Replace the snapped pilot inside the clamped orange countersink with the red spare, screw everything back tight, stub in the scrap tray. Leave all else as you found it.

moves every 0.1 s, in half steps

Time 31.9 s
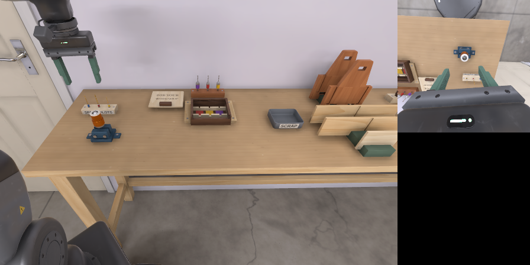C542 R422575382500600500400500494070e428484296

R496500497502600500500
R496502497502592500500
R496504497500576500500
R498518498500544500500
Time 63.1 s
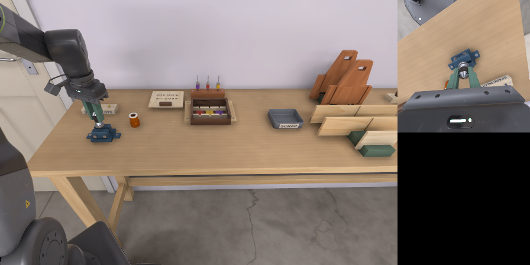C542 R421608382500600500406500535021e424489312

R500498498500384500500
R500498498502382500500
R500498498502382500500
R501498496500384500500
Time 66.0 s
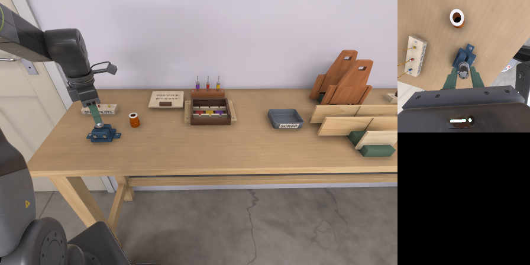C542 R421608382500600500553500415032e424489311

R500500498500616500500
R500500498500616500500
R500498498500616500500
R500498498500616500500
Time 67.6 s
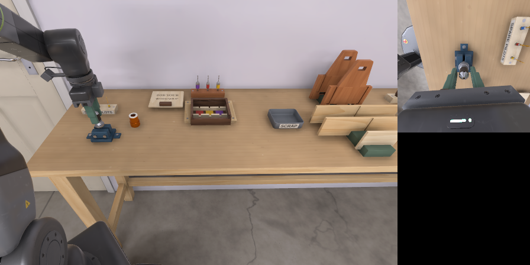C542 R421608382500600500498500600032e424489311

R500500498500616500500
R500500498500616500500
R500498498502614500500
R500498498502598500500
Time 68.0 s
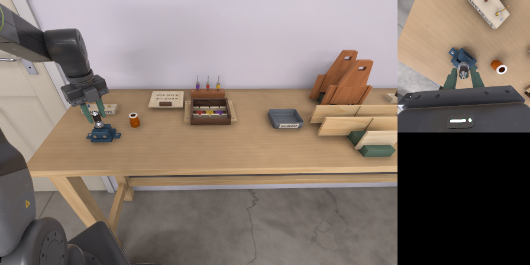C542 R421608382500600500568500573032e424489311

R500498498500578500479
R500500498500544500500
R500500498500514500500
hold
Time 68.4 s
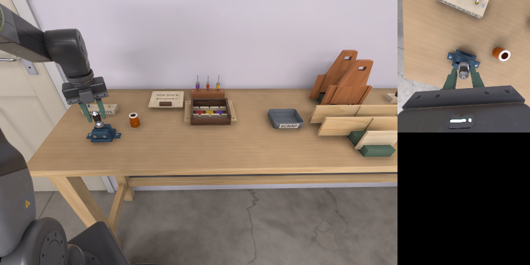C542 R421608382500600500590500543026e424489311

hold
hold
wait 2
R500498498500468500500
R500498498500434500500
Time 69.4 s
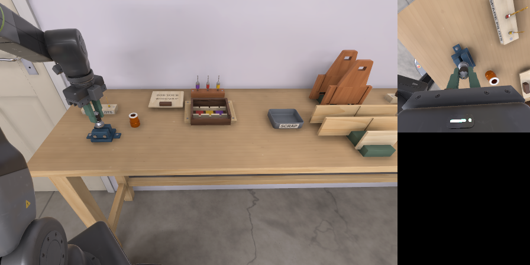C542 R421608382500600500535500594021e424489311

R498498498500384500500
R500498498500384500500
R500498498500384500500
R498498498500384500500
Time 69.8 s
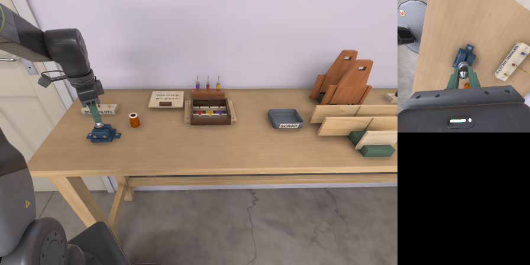C542 R421608382500600500440500580021e424489311

R498498498500384500500
R498498498500384500500
R500498498502384500500
R500498498502382500500
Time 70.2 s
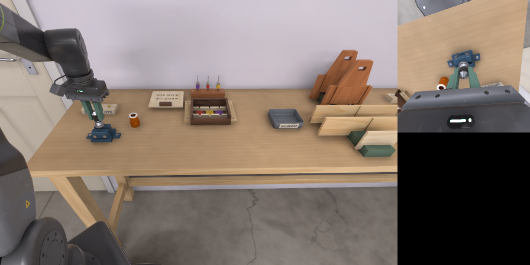C542 R421608382500600500401500514021e424489311

R501498496500382500500
R501498496500384500500
R501498496500384500500
R500498498500384500500
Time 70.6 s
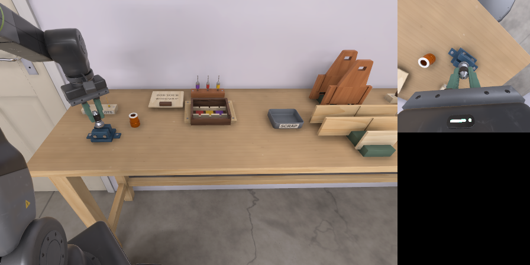C542 R421608382500600500436500424021e424489311

R500498498500384500500
R500498498500384500500
R500498498502384500500
R500498498502384500500
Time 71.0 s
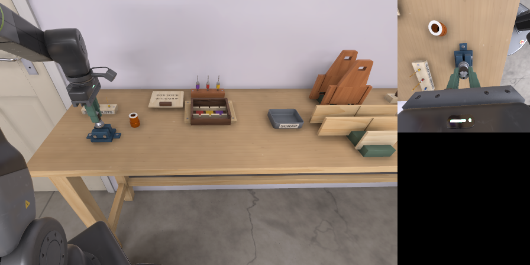C542 R421608382500600500519500402021e424489311

R500498498500384500500
R500498498500384500500
R500498498502384500500
R500498498502386500500
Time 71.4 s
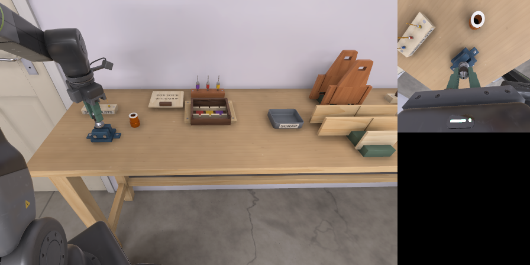C542 R421607382500600500588500453021e424489311

R500498498500400500500
R500498498500422500511
R500498498502456500500
hold
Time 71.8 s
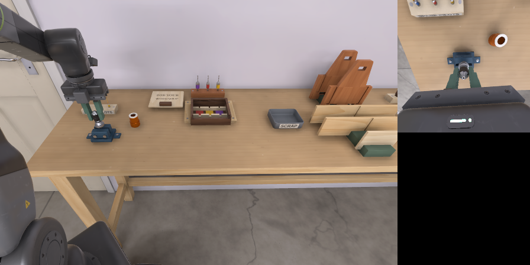C542 R421607382500600500600500508023e424489311

hold
hold
hold
R500498498500532500500
R500498498500566500500
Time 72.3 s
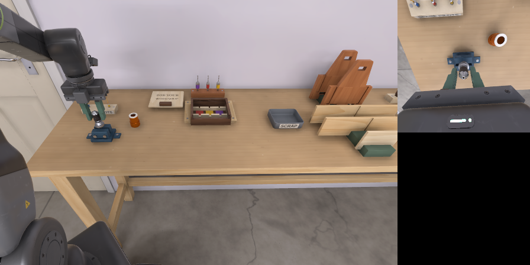C542 R421607382500600500600500500032e424489311

R498500498500592500500
R498500498500608500500
R500498498500614500500
R500498498500616500500
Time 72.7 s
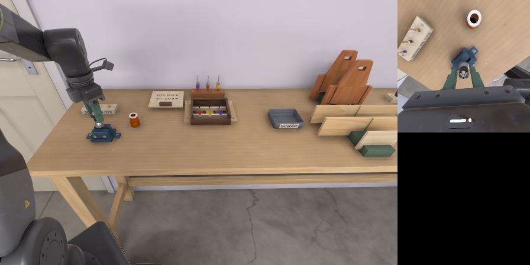C542 R421607382500600500571500430032e424489311

R500498498500616500500
R500500498500616502500
R500500498500616502500
R500498498500616500500
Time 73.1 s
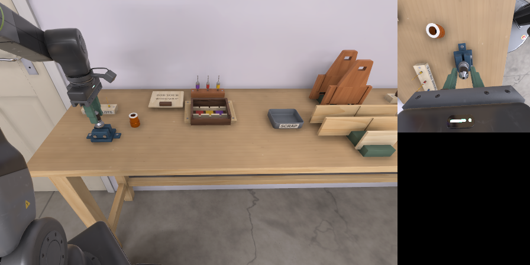C542 R421607382499600500489500401032e424489311

R500498498500616500500
R498498498500616500500
R500500498500616500500
R500500498500616500500
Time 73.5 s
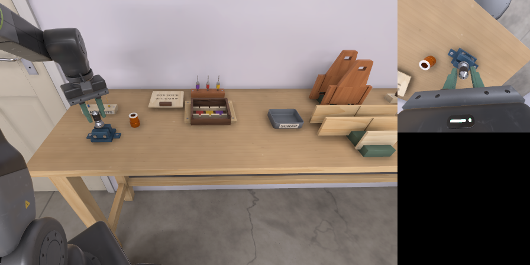C542 R421607382500600500416500446032e424489311

R500498498500616500500
R500498498500616502500
R500498498500616502500
R500498498500616500500
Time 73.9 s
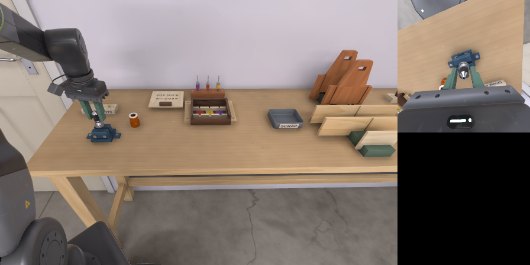C542 R421607382500600500405500532032e424489311

R498500498500616500500
R498500498500616500500
R500498498500616500500
R500498498500616500500
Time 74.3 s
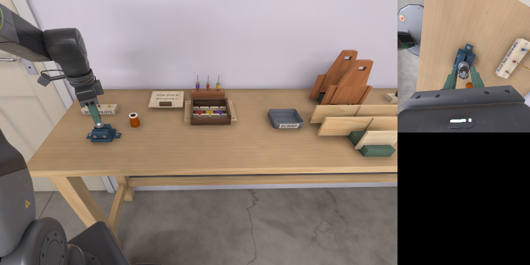C542 R421607382500600500465500594032e424489311

R500498498500616500500
R500500498500616500500
R500500498502616500500
R500498498502614500500
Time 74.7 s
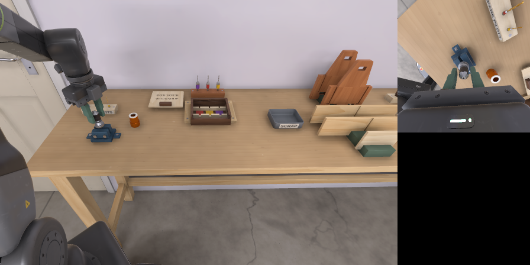C542 R421607382500600500541500591032e424489311

R500498498500600502500
R500498498500578502479
R500500498500544500500
hold
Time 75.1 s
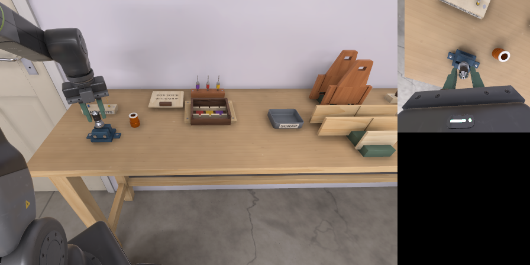C542 R421607382500600500590500544032e424489311

R498498498
hold
hold
hold
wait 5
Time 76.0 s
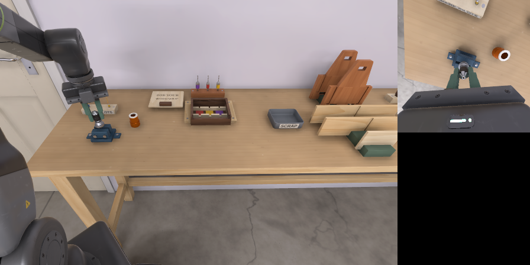C542 R421607382500600500590500543021e424489311

R498496498500468500500
R498496498500434500500
R498496498500408500500
R498496498500392500500
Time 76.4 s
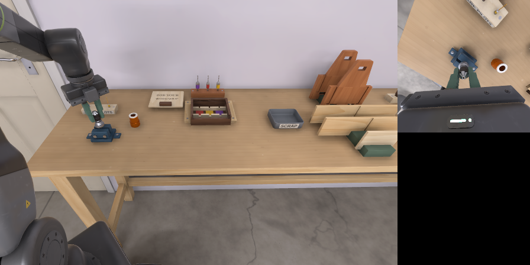C542 R421607382500600500563500578021e424489311

R498496498502386500500
R498496498502382500500
R498496498500382500500
R498496498500384500500
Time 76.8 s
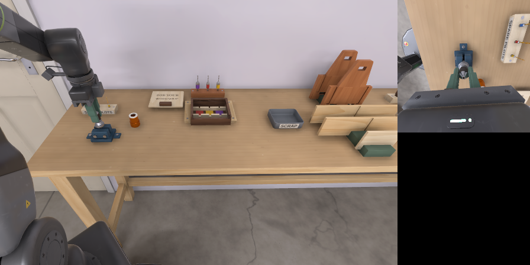C542 R421607382500600500490500600021e424489311

R499496496502384500500
R499496496502384500500
R499496496500384500500
R499496496500382500500
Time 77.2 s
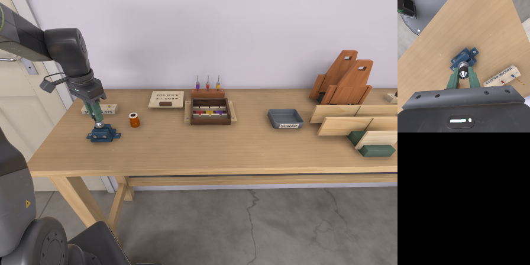C542 R421607382500600500411500546021e424489311

R499496496500382500500
R499496496500384500500
R499496496502384500500
R499496496502384500500
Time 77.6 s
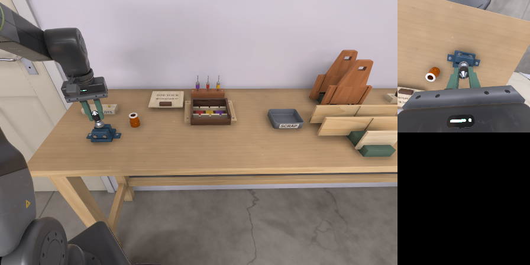C542 R421607382500600500409500459021e424489311

R499496496500384500500
R499496496500382500500
R499496496500382500500
R499496496500384500500
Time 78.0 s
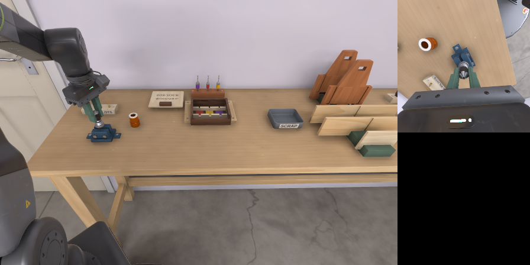C542 R421607382500600500475500403021e424489311

R499496496502384500500
R499496496502384500500
R499496496500384500500
R498496498500382500500
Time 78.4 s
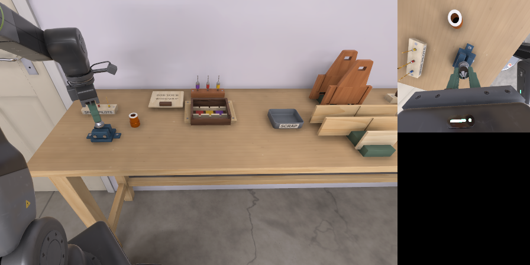C542 R421607382500600500559500419021e424489311

R498496498502382500500
R498496498502386500500
R498496498502402500500
R498496498502422500511
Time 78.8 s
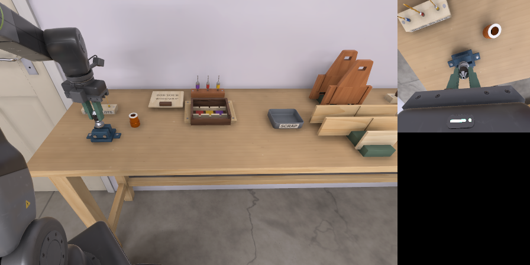C542 R421607382500600500598500482021e424489311

R498496498500456500500
R498496498500486500500
hold
hold
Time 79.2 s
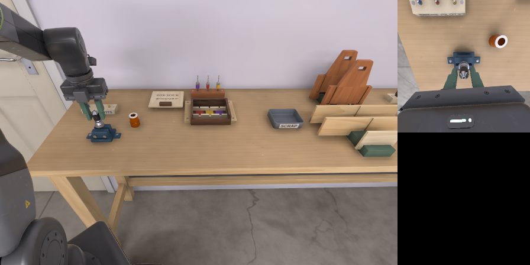C542 R421607382500600500599500510032e424489311

hold
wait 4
R502500498
hold
hold
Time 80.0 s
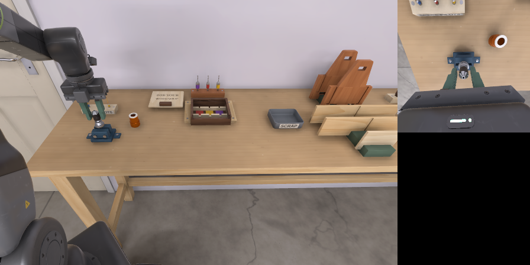C542 R421607382500600500600500510032e424489311

hold
R501500496500518500500
R501500496500540500500
R500498498500572500500
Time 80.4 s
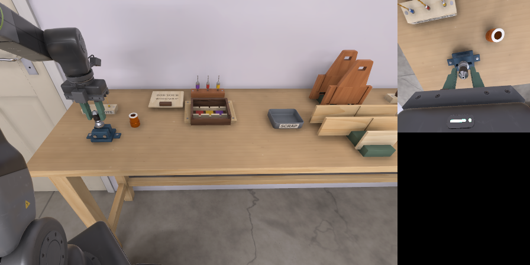C542 R421607382500600500600500495032e424489311

R498498498500602500500
R498498498500614500500
R500498498500616500500
R500500498500616500500
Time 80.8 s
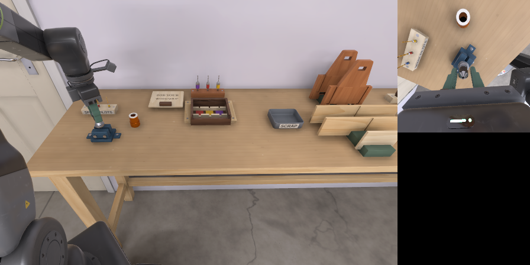C542 R421607382500600500555500416032e424489311

R500500498500610500500
R500498498500584500500
R500498498500554500479
R500498498500526500500
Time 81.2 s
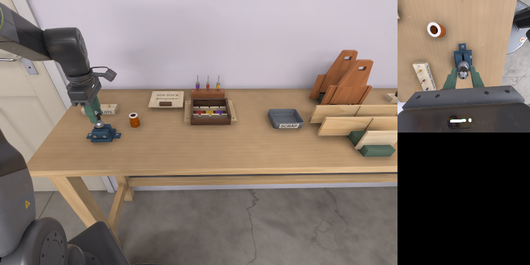C542 R421607382500600500504500400032e424489311

hold
hold
hold
hold
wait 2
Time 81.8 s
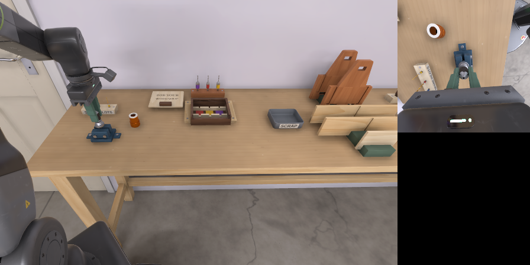C542 R421607382500600500501500400021e424489311

R501500496500482500500
R501498496500460500500
R501498496500428500500
R499496496500398500500
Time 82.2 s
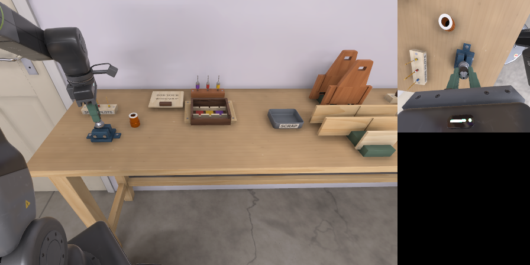C542 R421607382500600500541500409021e424489311

R499496496500384500500
R501494496502382500500
R501494496502382500500
R501492496500388500500
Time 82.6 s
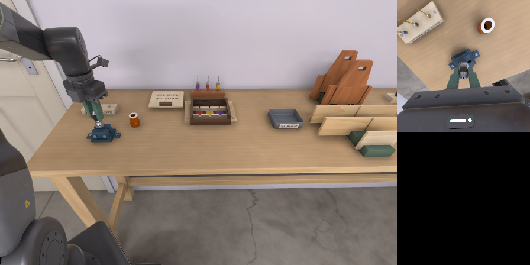C542 R421607382500600500593500465021e424489311

R501492496500414500500
R500496498500446500500
R500498498500474500500
hold
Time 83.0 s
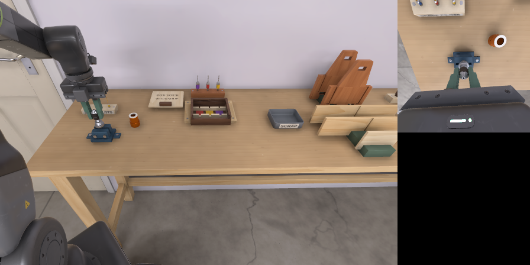C542 R421606382500600500600500510021e424489310

hold
R501488496
R501472496502502500500
R501452496502512500500
